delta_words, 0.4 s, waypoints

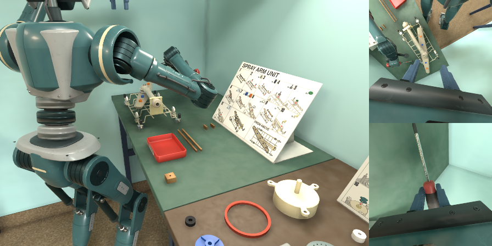R 5 300 1239, 30 64 71, -22 -68 70, 28. L -275 -29 1119, -2 100 1, -94 -2 35, 52. Base. Camera 466, 0 42 91, 100 0 0

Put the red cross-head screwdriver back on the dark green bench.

R right 43 down 37 tipnear 9 cw 20 tipleft 13 close 28 L right 0 B500500500
